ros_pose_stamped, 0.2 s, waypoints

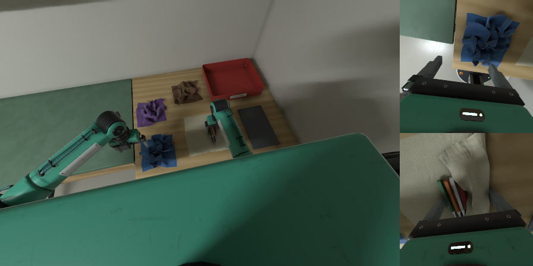R 539 -203 16, 0 0 -100, -1 -100 0, 103. L 450 224 160, 0 1 -100, 0 -100 -1, 110. Base. Head -12 62. Camera 117 -12 832, 45 -10 -89, -21 -98 0
right_pose: {position: {x: 0.5395, y: -0.2028, z: 0.0162}, orientation: {x: 1.000, y: -0.003, z: -0.002, w: 0.000}}
right_gripper: {position: 0.1030}
left_pose: {position: {x: 0.4496, y: 0.2244, z: 0.1598}, orientation: {x: -1.000, y: 0.000, z: 0.001, w: 0.003}}
left_gripper: {position: 0.1100}
base: {forward: 0.0000, left: 0.0000, turn_left: 0.000}
head: {pan: -0.215, tilt: 1.089}

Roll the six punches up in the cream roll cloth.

right_pose: {position: {x: 0.5403, y: -0.2074, z: 0.0154}, orientation: {x: 1.000, y: -0.003, z: -0.001, w: -0.004}}
right_gripper: {position: 0.0947}
left_pose: {position: {x: 0.4496, y: 0.2241, z: 0.1599}, orientation: {x: -1.000, y: 0.000, z: 0.001, w: 0.003}}
base: {forward: 0.0000, left: 0.0002, turn_left: 0.000}
